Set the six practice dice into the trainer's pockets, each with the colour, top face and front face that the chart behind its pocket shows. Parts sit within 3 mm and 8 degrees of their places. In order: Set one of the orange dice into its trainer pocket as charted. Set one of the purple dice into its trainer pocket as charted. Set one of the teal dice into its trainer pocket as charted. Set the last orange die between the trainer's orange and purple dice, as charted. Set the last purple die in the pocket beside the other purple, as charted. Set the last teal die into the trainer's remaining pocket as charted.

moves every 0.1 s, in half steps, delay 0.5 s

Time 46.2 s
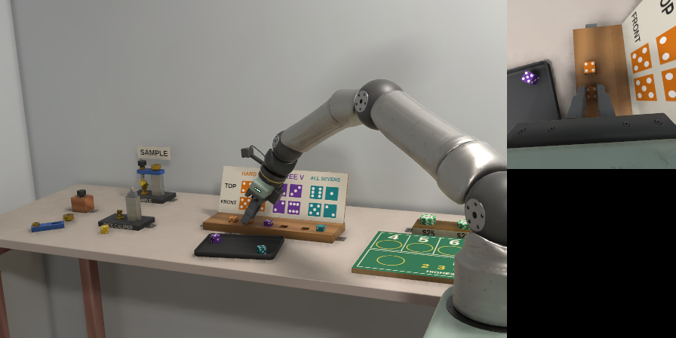C514 R486634669452585521541500591018e557551585

hold
R500484500
R497470497500502500500
R480472477497514497500
R460486456494528494500
R445494442493540492500
R442500435492544490500
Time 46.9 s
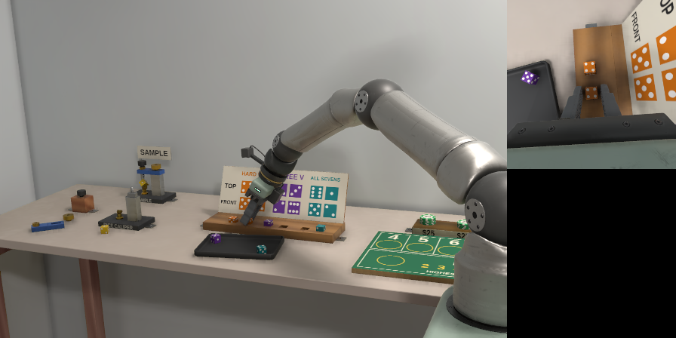C514 R486634669452585521541500591029e557551585

R444506439495542491500
R453510448497536492500
R466514463499526496500
R477512476499518498500
R491510491499510498500
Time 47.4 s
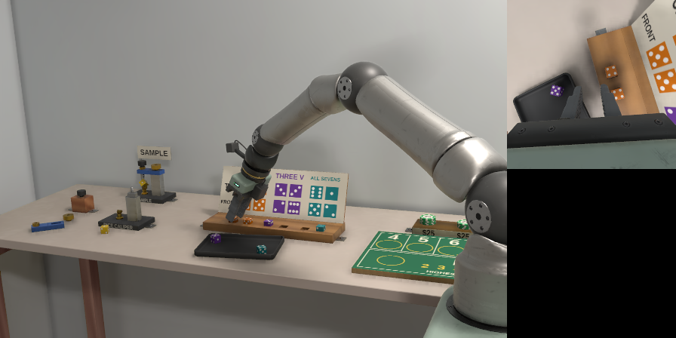C514 R477629659462588527561502579029e547541577

R497504497
hold
hold
R500506500
R500514500
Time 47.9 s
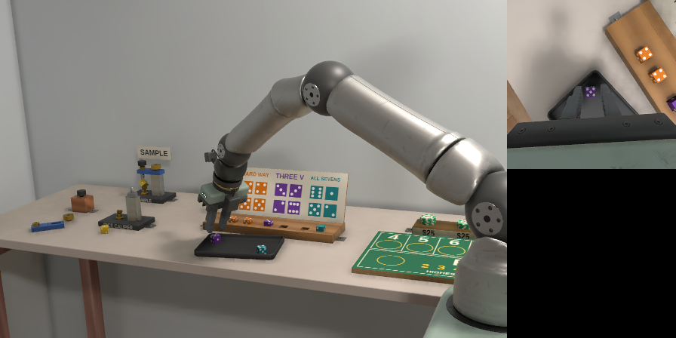C514 R467632649474591534580500560029e530539563

R500520500
R499518498
R499514498
R500508500
hold
R500500500
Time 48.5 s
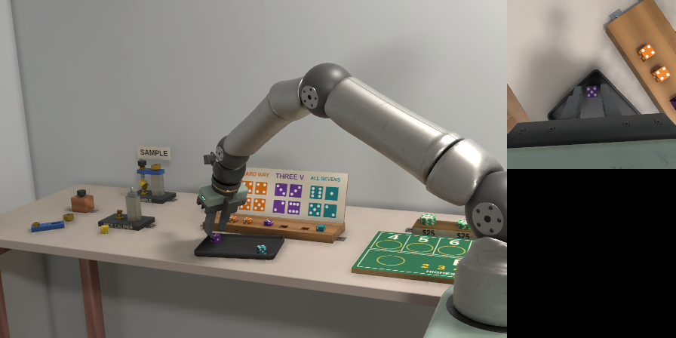C514 R467634648475591534580500560029e529540563

R500500500500500500472
hold
hold
hold
hold
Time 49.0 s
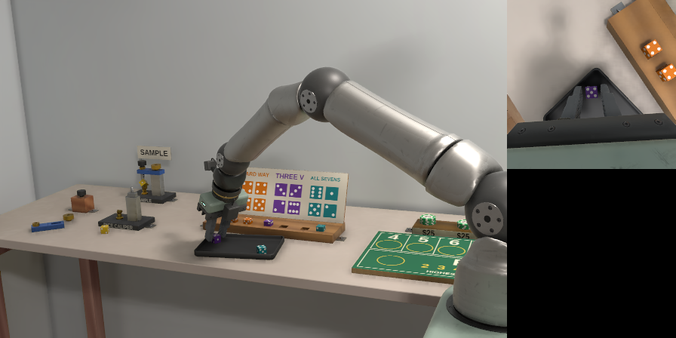C514 R467637648475591534580500560029e529542564

hold
R503486495
R506474487
R518474465
R530486444500502500500
R535494435
R534502438499502498500
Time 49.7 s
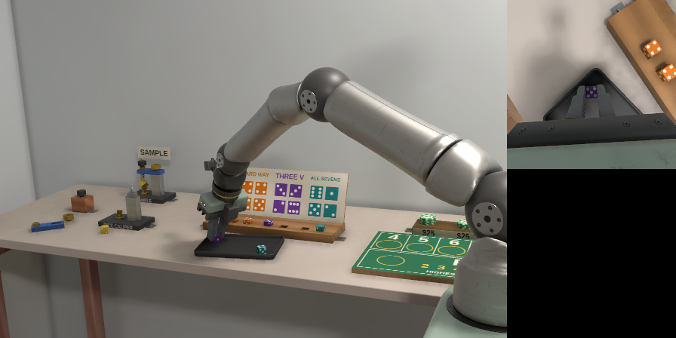C514 R467637648475591534580500560018e529542564

R526510451497502499500
R517512469
R510510486
hold
hold
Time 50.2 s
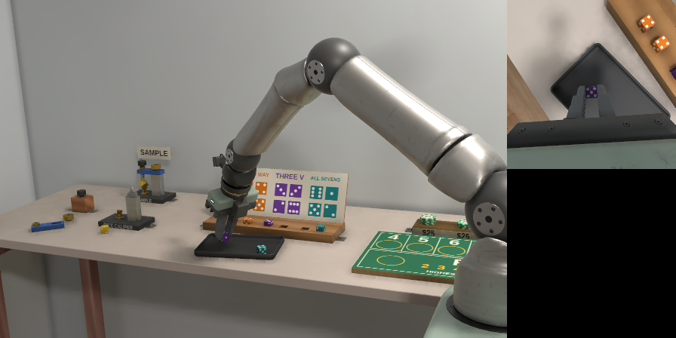C514 R474632636475590535580500559018e531528557

hold
R500508500
R500514500
R500514500
R500508500502500499511
hold
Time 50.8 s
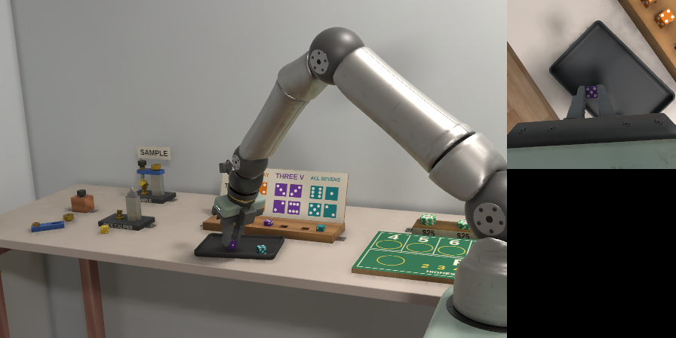C514 R477634630475591534581500559018e533524553

hold
hold
hold
hold
R500488500497504503500
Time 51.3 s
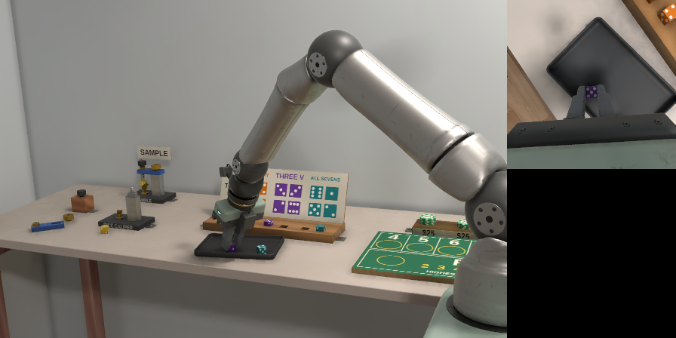C514 R477637630475591534581500559026e532525554

R500478500493508504500
R501478502483518512500
R501484502472532518500e518498517
R505484503463542521500
R501484497458548520500
R503488501456550519500
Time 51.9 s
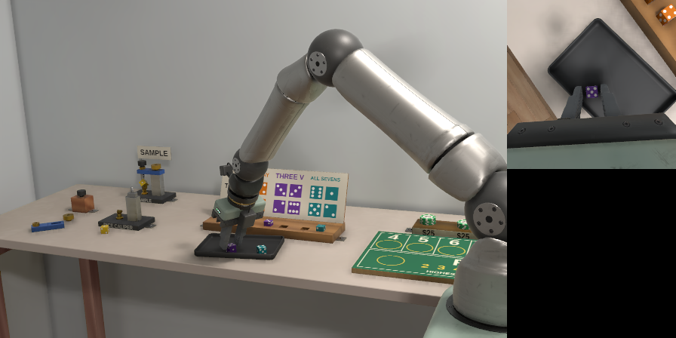C514 R477635630475591534582502557029e532525554

R500492500453548518500
R503496501452550514500
R503498503451550512500
R502500499450548508500
R504502501449548504500
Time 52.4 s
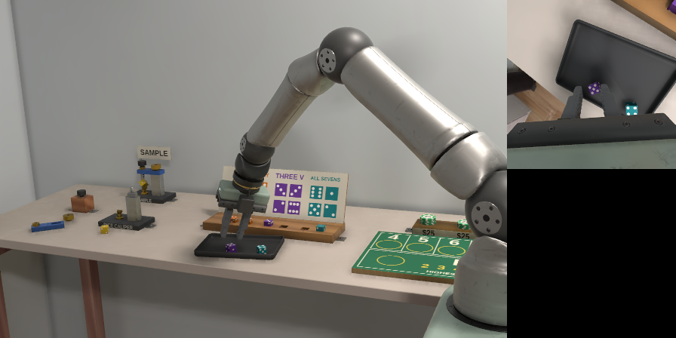C514 R478630630468594515594529520029e537524558

R502502499448548503500
R503504501449546500500
R503506501453540499500
R501510502459532497500
R500510500470524497500
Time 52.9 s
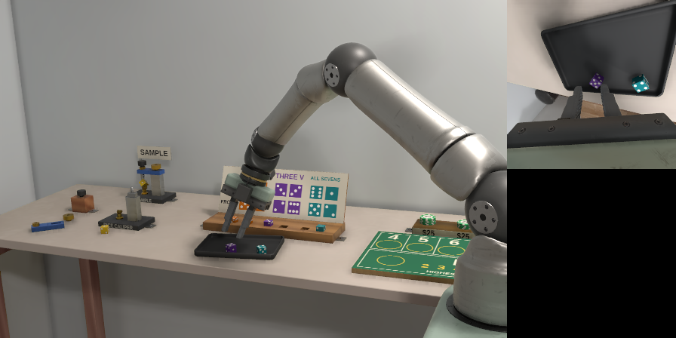C514 R478630630459591489585534460029e540531567

R502508499480516496500
R502502499489508499500
hold
R500500500500500500500
hold
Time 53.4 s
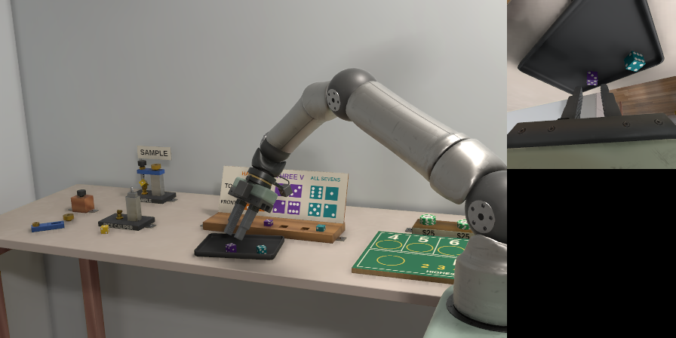C514 R479631631452582468563506422029e542544575

R498502501
R500510500
R500520500
R500524500502502499500
R500522500
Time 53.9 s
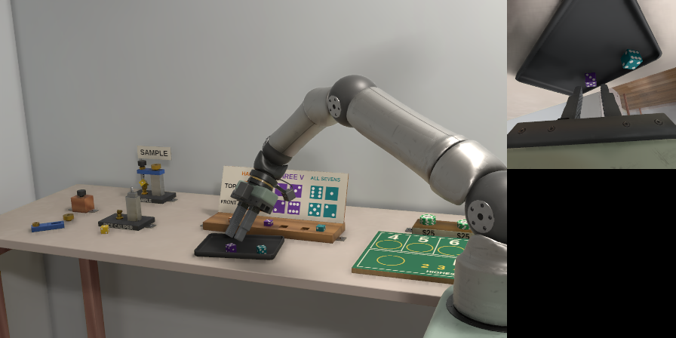C514 R479632630451580465558500419029e543547577

R499516498500500500500
R500512500
hold
R500502500
R500500500500500500472
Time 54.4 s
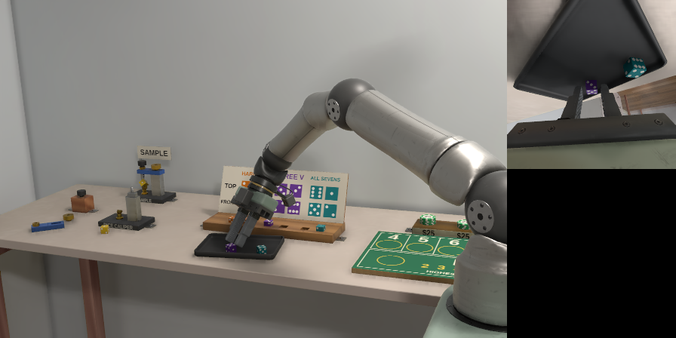C514 R479636631451580466558500418029e542549577

hold
hold
hold
hold
hold
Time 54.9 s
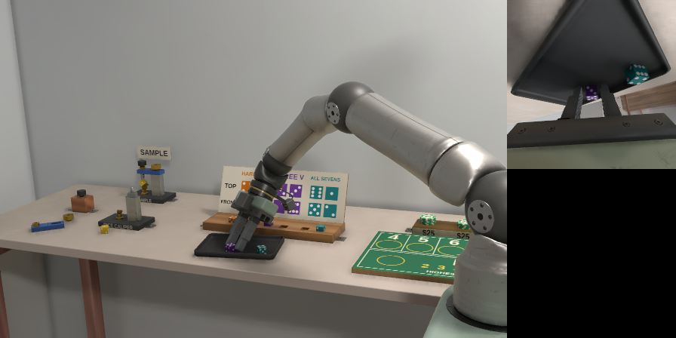C514 R479638630451580465558500418028e542550578

R501488502503498501500
R504474505508494504500
R513470513522482509500
R521474518536470513500
R527476525546462516500
R530476528552456516500
R533480529554454516500
R531486530555454513500
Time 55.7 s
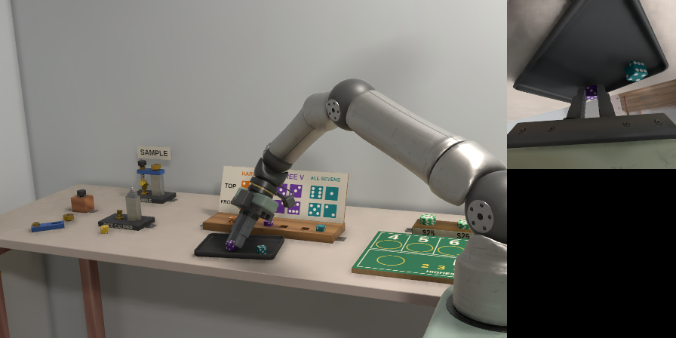C514 R479635631451580466560503420018e543548577

R531490530556452511500
R531494530555452507500
R533496529556454504500
R531498530558454504500
R531498530557454500500
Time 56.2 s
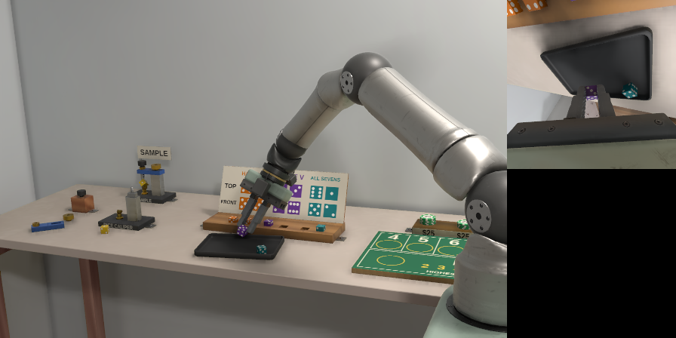C514 R486629638447584484580541456018e550536575

R531502530556454498500
R530500528558454496500
R533500529559456493500
R531502530560456490500
R530504528558458489500
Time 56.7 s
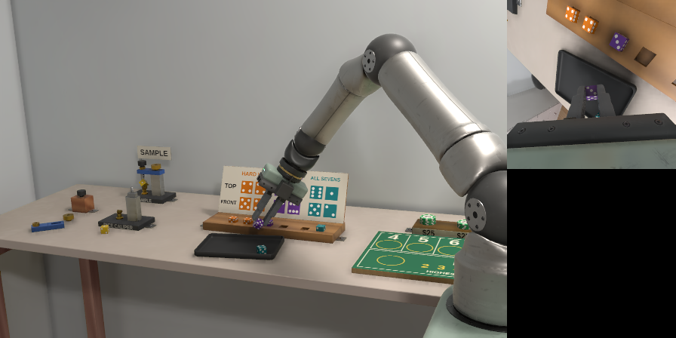C514 R495627646444583505582554521018e561528576

R527506525551464487500
R524508521544470487500
R516508518533476491500
R513506513523484494500
R506504504511492496500
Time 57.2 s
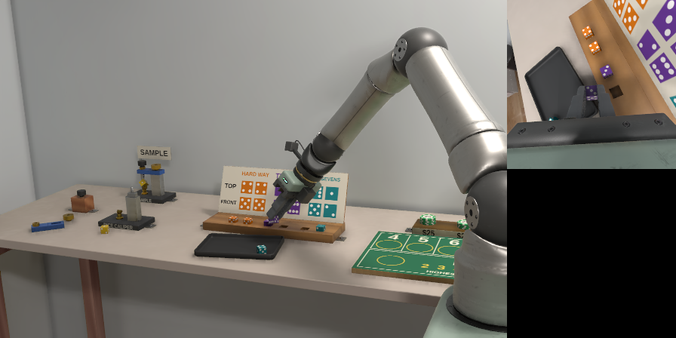C514 R503628654442577525562522575018e576527579

hold
R500500500500500500500
hold
R500502500
R496506499
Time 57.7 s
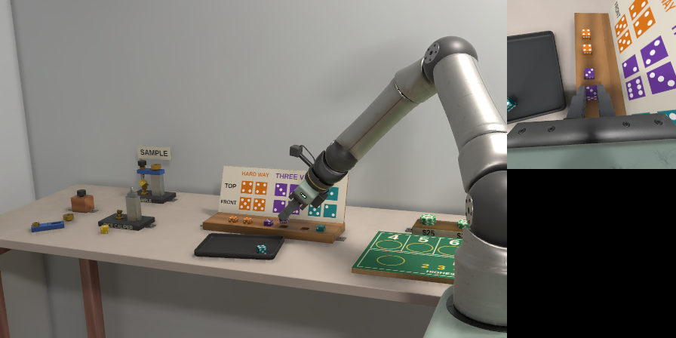C514 R509629659441571538540486590018e590532583

R493512498499500498500
R491512497
R490508495499500503500
R497508497496500512500
R499508498492500522500
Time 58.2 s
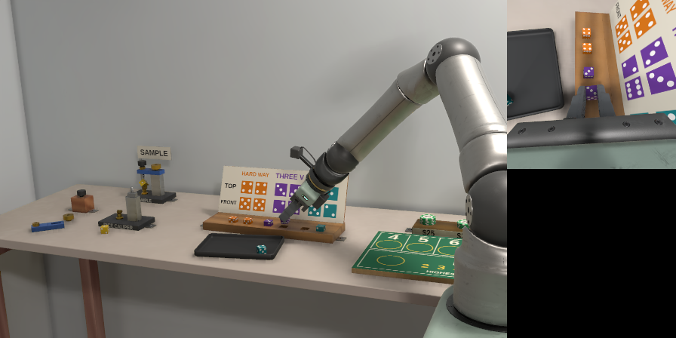C514 R509630659441571538539484591018e591533583

R502510499490498527500
R504508501490498527500
R504504501493500517500
hold
hold
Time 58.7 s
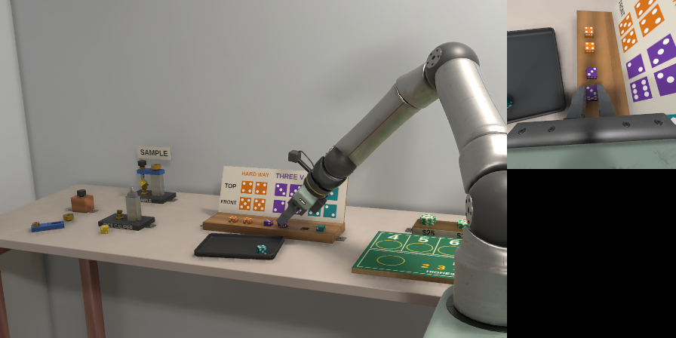C514 R508632659439570537540487591018e592536585

hold
R500500500500500500511
hold
hold
hold
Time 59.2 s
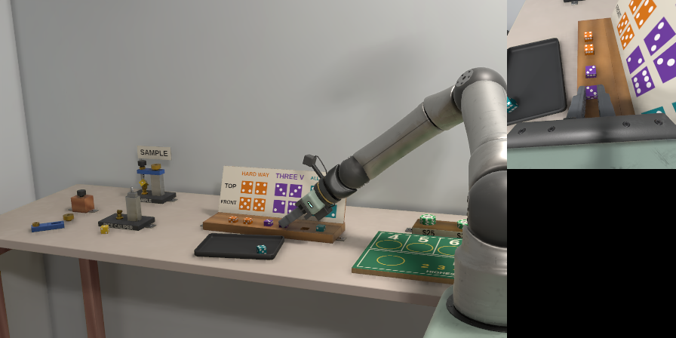C514 R509633659427560533541500591018e606548588

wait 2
R500486500
R499472498499498498500
R494464481500490494500
R485468461499478490500
R475482437498464488500
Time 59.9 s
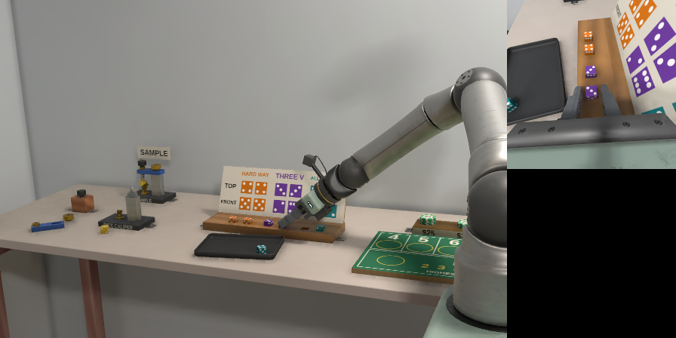C514 R509634659427561533541500591029e606548588

R468496418499452484500
R466504410497446486500
R466508410497446491500
R472518421496452495500e470508506
R476524434497460499500
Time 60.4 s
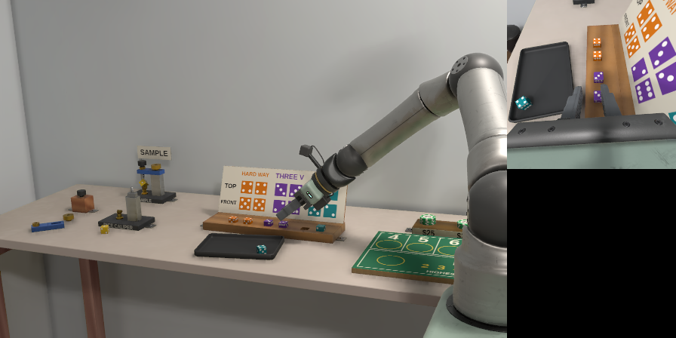C514 R507627655428564527533498594029e602539585

R482522453498472501500
R488516470498482501500
R493508485498490501500
hold
hold
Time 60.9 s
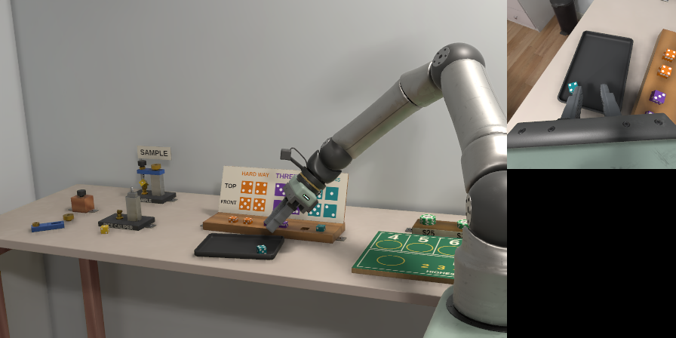C514 R499628632430571491486499599029e593535584

hold
R500508500
R500518500
R500522500
R500520500
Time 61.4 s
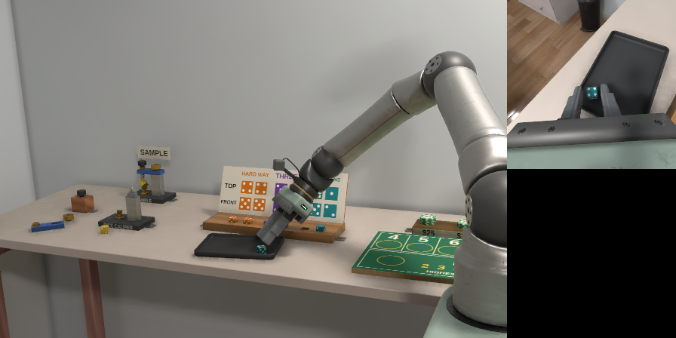C514 R496632624432571479471500596029e590539586

R500514500
R500510500
hold
hold
R500500500502500499472
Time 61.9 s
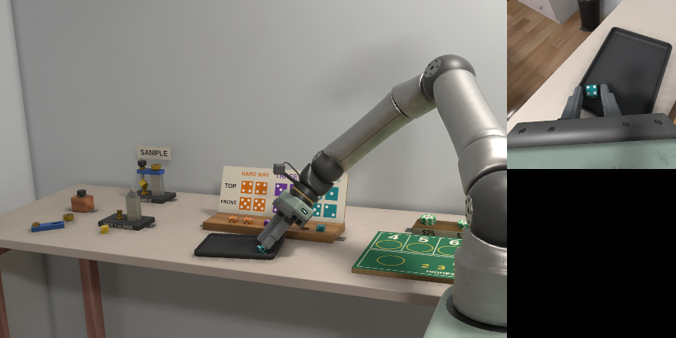C514 R496635624432571479471500596029e590541587

hold
R500500500500500500500
hold
hold
hold
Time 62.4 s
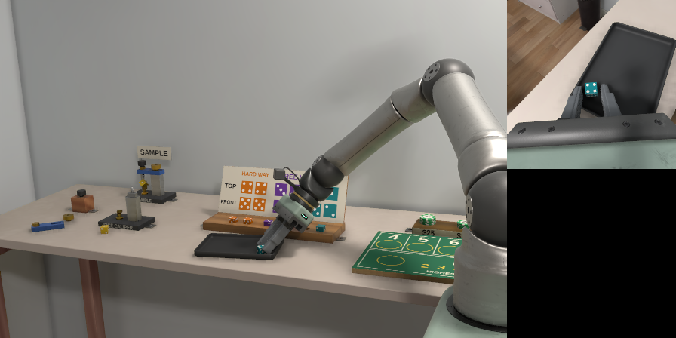C514 R496637624432571479471500596029e590543588

R500488500503500497500
R500478500508498493500
R499480498520494478500
R500490500533490466500
R499492498542488454500
R502494499546486447500
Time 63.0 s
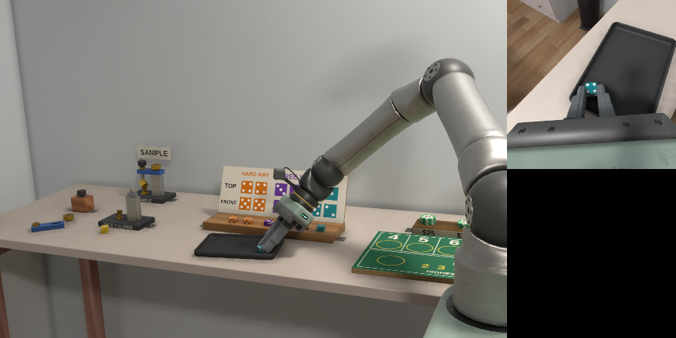C514 R496637624433571480471500596018e590542588

R500494500544484443500
R498494501544482441500
R498496501543482439500
R500498500540482438500
R501502502537484435500
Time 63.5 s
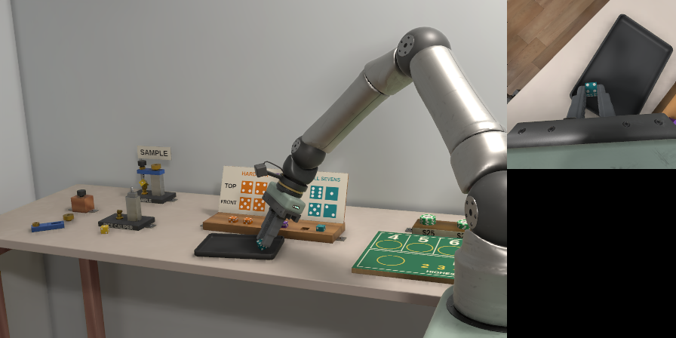C514 R496633624457590498461484591018e576527578

R501504502535484435500
R500506500529486442500
R500508500523490448500
R500510500518494460500
R499508498512496473500
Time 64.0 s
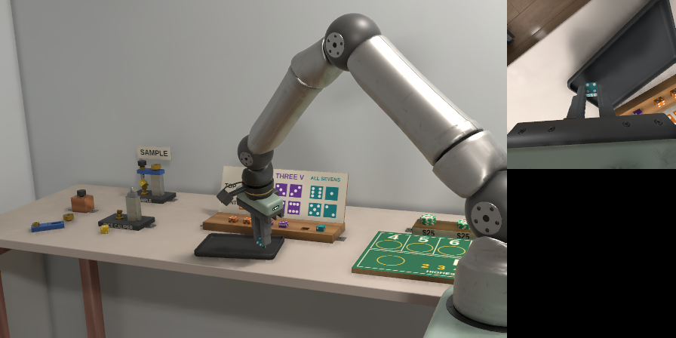C514 R496632624507595532435480574018e540518554

R500504500506496485500
hold
R500502500500500500500
hold
hold
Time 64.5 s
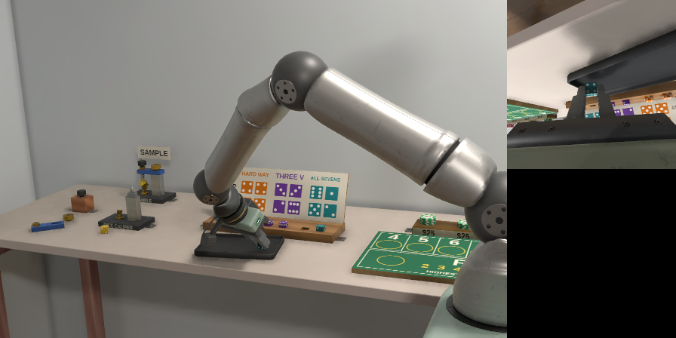C514 R496634624543573554423498564018e516532540

hold
R500508500
R500514500
R500512500
R500508500500500500511
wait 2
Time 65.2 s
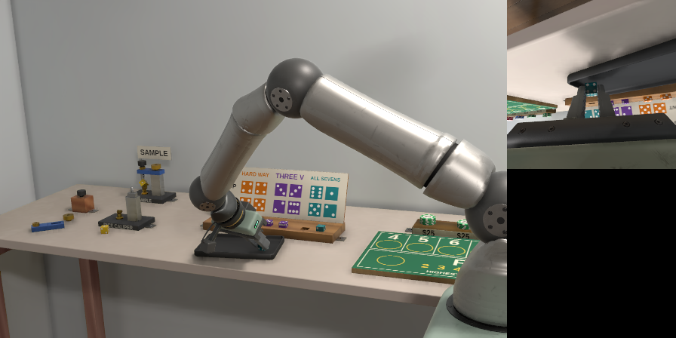C514 R496635624545570555423500563018e514535539

hold
hold
hold
R500484500
R500470500501502504500
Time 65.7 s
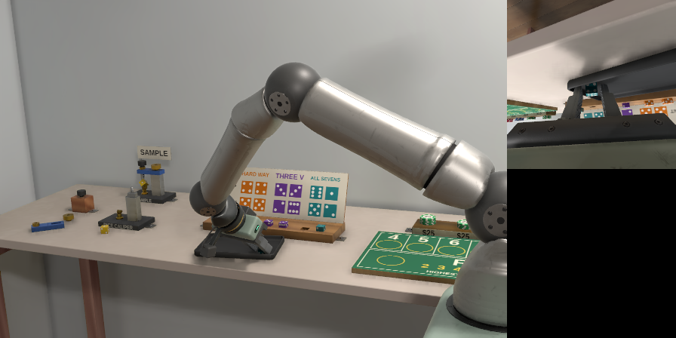C514 R496637624545570555423500563029e513537539

R500470500504512520500
R500482500506524538500
R503490501506534551500
R500494500504540556500
R500494500503544558500
R501496502500546557496
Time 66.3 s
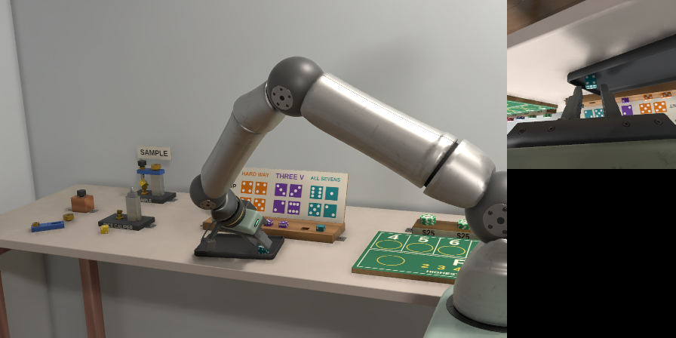C514 R496633624544571555424497565029e514534539

R501498502496548556500
R501500502493548555500
R500498500491550554500
R500500500485550551500
R501502502483550550500
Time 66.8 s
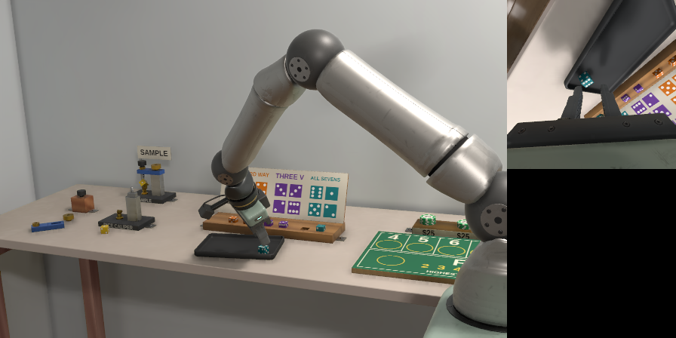C514 R496631624522586546462464585029e522524540

R501504502480548549500
R500506500480544542500
R501506502482538534500
R498508501485528524500
R500508500489518516500
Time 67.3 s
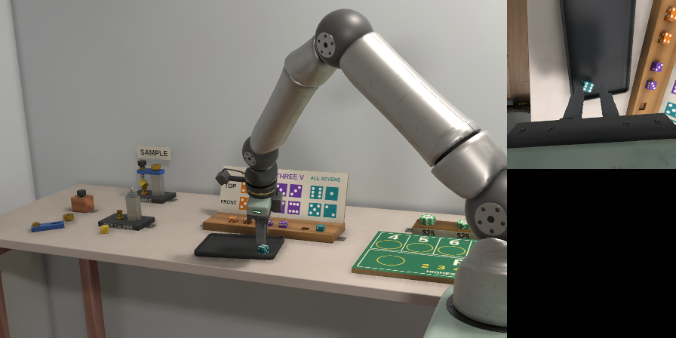C514 R496631625495594533524469592025e535516547

R500504500492508509500
hold
hold
hold
hold
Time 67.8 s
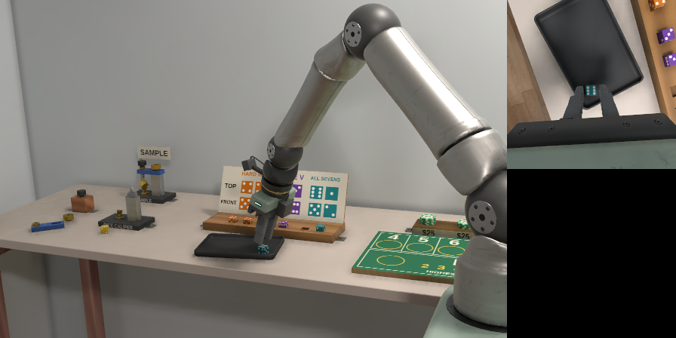C514 R496632625474594524562497579025e548515557

R500510500
R499516498
R500518500
R500516500501502502500
R500514500
R499510498500500500500
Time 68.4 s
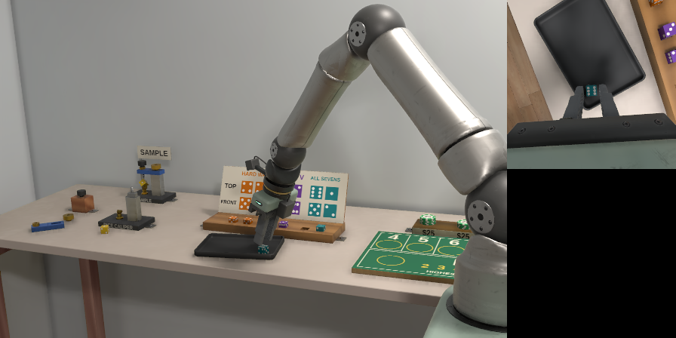C514 R496632625473593522563500577025e551515559

hold
hold
R500500500500500500476
hold
hold
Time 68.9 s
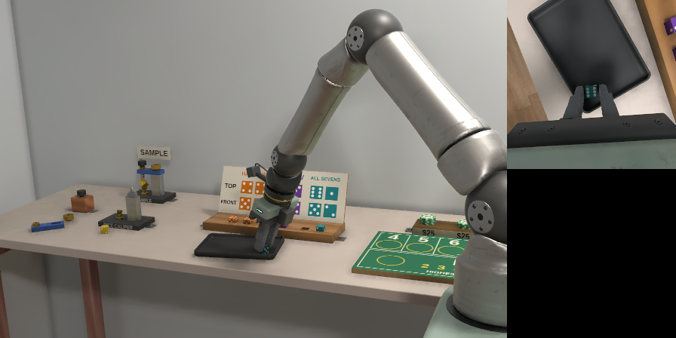C514 R496637625472593523564500577025e550517561

hold
hold
hold
R503486503500504500500
R507474508498510501500
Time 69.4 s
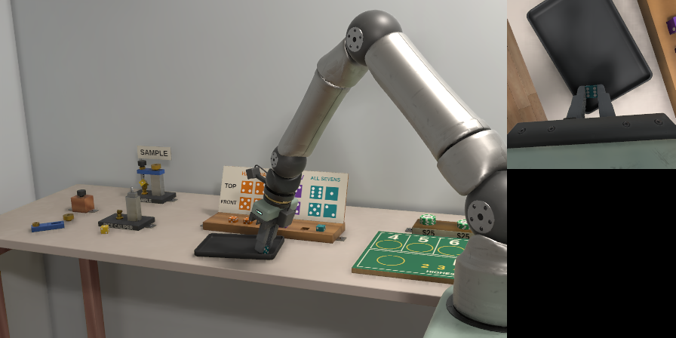C514 R496637625472593523564500577018e550518561

R517470520494526502500
R530474534488542502500
R540476546486556503500
R546480550487566504500
R547488552489570506500
R547494554489568506500
R547500552491568505500
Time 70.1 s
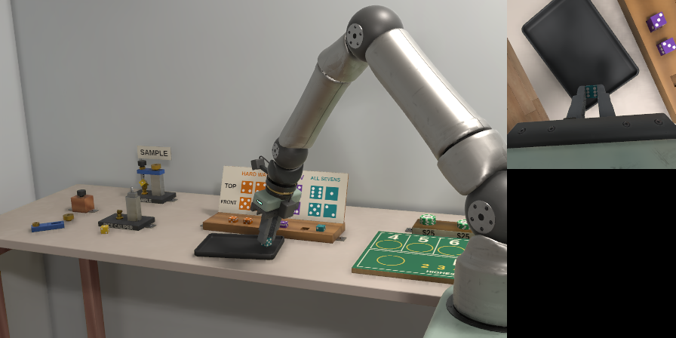C514 R499632628475594524574503567018e550516559

R547502552493568504500
R540504546495562504500
R536508539495552504500
R526510527497538503500
R517510520501526502500
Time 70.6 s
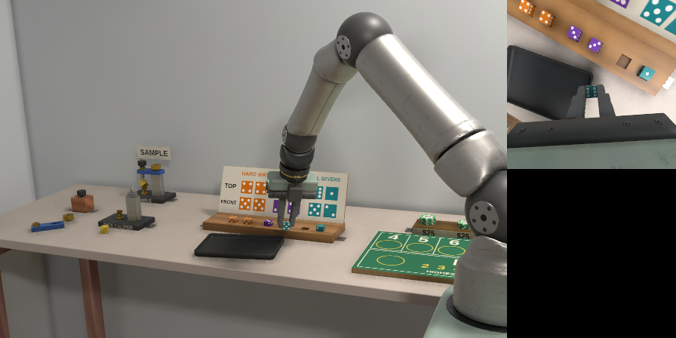C514 R511629642485596524599513510018e545518559

R508504510501514502500
R503502501500504500500
hold
R500500500
hold
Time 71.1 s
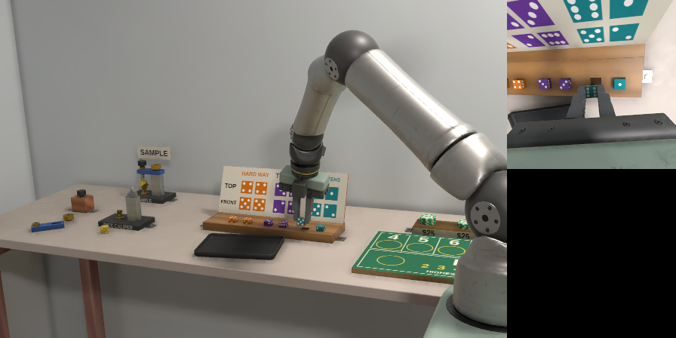C514 R521630653494597525591515462018e540526562

R503506501
R505512503
R508512504
R509508503
R506506500505500490500
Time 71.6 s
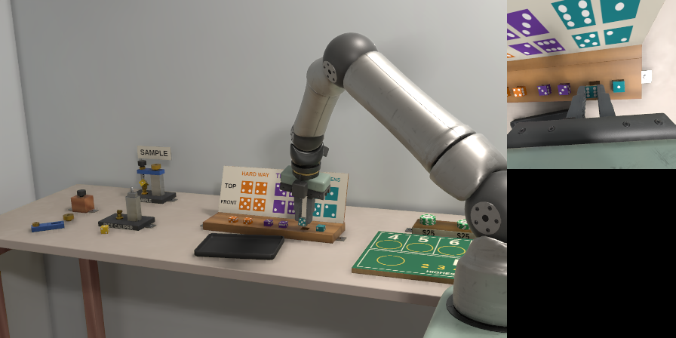C514 R521631653495597526590516458018e540527563

R502508499508500478500
R497510499509500472500
R497510497510500473500
R497504499508500485500
R498500501503500495500
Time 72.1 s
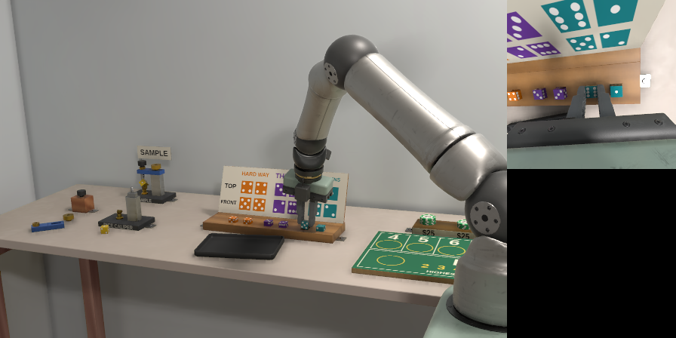C514 R523633654496596526590515458018e540528564

hold
hold
R499500498500500500511
hold
R500500500
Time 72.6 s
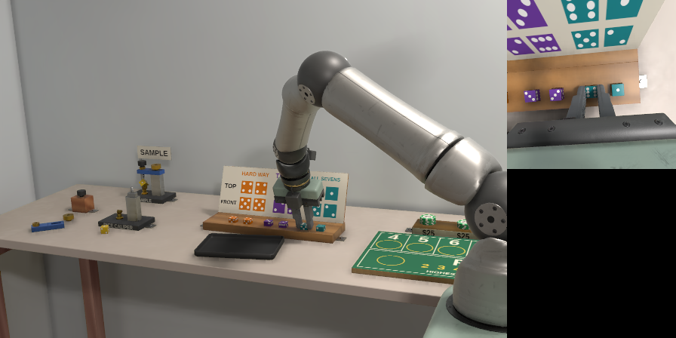C514 R522635654514593533591501459018e528534558

hold
hold
hold
R499486498
R501468496499500503500
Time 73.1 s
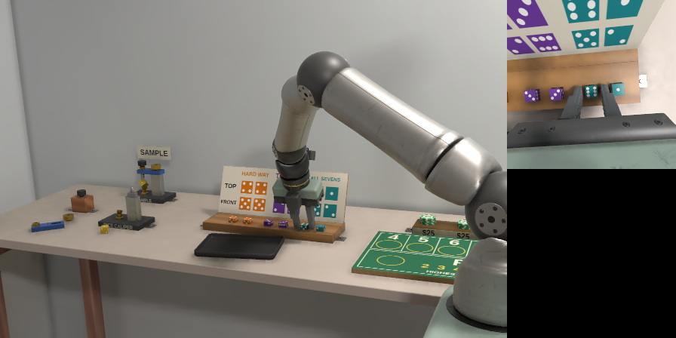C514 R522635654515593533591500459029e527534557

R503450489499500504500
R504436480500500506520
R505422471499498509500
R507416464498498513536
R510426448497498518500
R512444435498496520520
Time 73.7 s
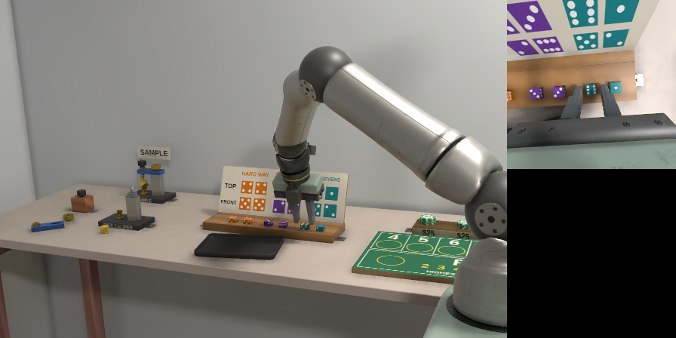C514 R522630653514594533591501459029e528532556

R513472432499496522500
R512498435497496522521
R511510450497496518500
R508512468499498511500
R503508484499500504500
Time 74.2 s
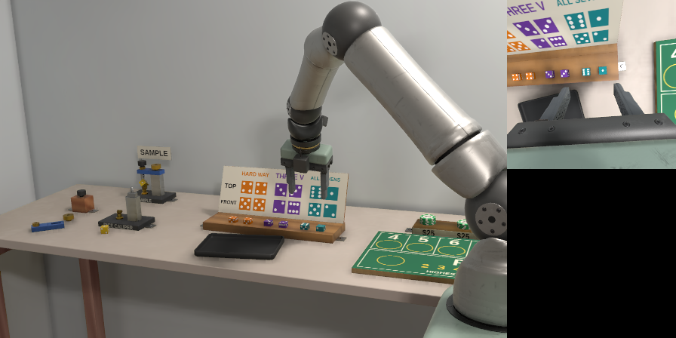C514 R524610642501595532591512461084e538513547

hold
hold
hold
hold
hold
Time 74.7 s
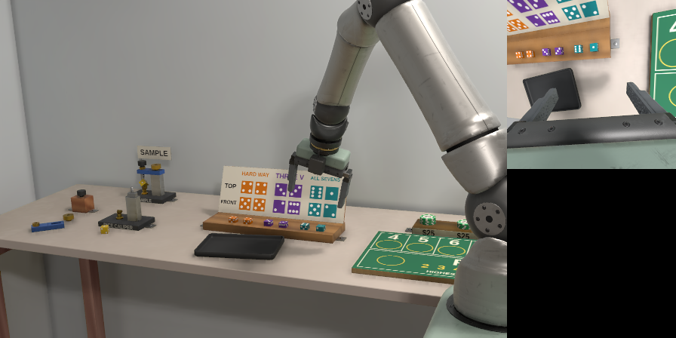C514 R527610629486594531589526463110e552501540

hold
hold
hold
hold
hold
